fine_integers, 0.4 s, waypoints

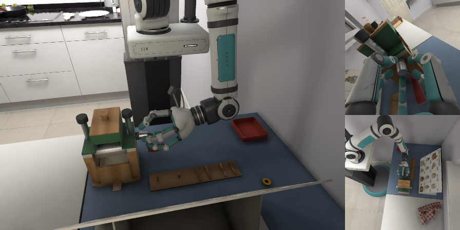R 482 -81 107, -1 -96 -28, 0 28 -96, 47, tips 0 -31 146, 31 -10 146, 19 26 147, -19 26 147, -30 -10 147. Base. Camera 967 -90 534, -79 15 -60, 19 98 -1
48246,-8122,10730,-97,-25125,18825,4736,0,-3064,14647,3071,-991,14635,1904,2597,14674,-1901,2599,14673,-2990,-986,14681,0,0,0

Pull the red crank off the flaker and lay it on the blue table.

48245,-9015,10780,-83,-25134,18833,3218,0,-2202,14668,2410,-814,14637,1413,1933,14675,-1411,1935,14675,-2184,-695,14682,4,-18,0
